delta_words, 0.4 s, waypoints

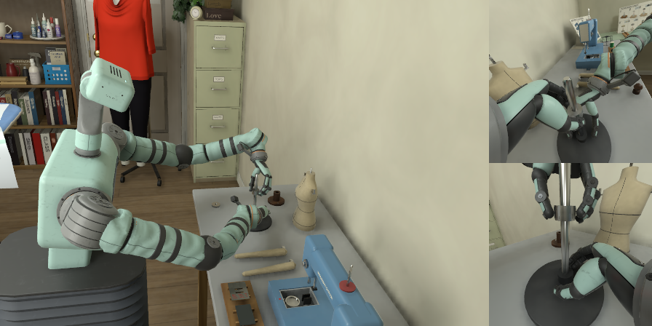R 82 832 1289, -26 70 67, 88 -11 46, 46, tips 13 10 104, 18 69 105, 4 69 105. L 83 729 1295, -35 84 -42, -77 0 64, 27, tips 14 -19 104, 18 -58 105, 3 -59 105. Base. Camera 860, 2 43 90, 100 -6 0

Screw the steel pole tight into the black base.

R left 1 down 6 away 1 tipaway 0 open 1t495499500i500500500m498498500 L down 1 away 2 ccw 38 open 1t500500500i500499500m500500500 B500500500
